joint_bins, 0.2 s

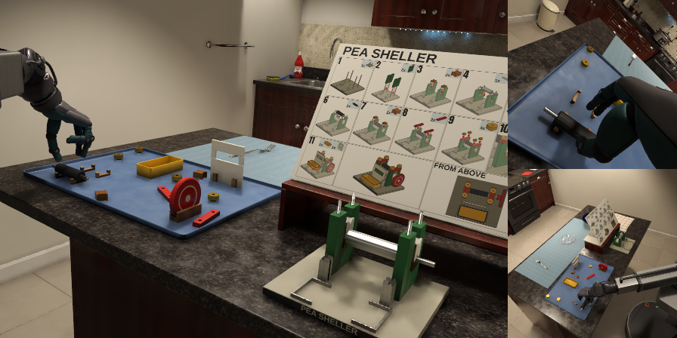R joints -53 88 105 -26 -61 48, 507 508 69, 0 0 -100, 98 21 0, 44, tips 15 18 122, 24 77 123, 6 77 123, -9 32 78, -18 32 70. Torso joints 702. Base. Camera 88 -548 381, 67 69 -29, 73 -68 7

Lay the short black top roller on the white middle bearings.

128 125 127 127 130 130 120 128 128 128 128 128 128 128 128 128 128 128 128 128 128 128 128 128 128 128
